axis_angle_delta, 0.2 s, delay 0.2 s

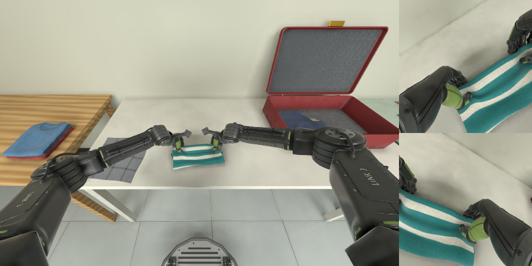R 568 -73 30, -11 21 -97, 99 -1 -12, 13, tips 17 39 121, 21 66 125, 4 68 124, -13 67 122, -27 68 109. L 556 96 31, -11 -20 -97, -99 1 11, 17, tips 17 -37 121, 21 -67 124, 4 -71 124, -12 -73 121, -27 -75 109. Base. Head 0 46. Camera 104 0 626, 69 0 -72, 0 -100 0

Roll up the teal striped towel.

right position: -0.6 0.0 -0.2; rotation: -0.70 0.65 0.29 0.2; gripper: 2.4; thumb: -0.2 -1.0 0.3; index: 0.0 0.1 0.1; middle: 0.0 0.0 0.1; ring: 0.0 -0.1 0.0; little: 0.0 -0.1 0.0
left position: -0.4 0.1 -0.1; rotation: 0.99 -0.07 0.16 0.1; gripper: 0.0; thumb: 0.1 -2.0 -0.8; index: 0.0 1.5 -0.4; middle: 0.0 1.2 -0.2; ring: 0.0 0.9 0.0; little: 0.0 0.8 0.0
head: 0.0 -0.1
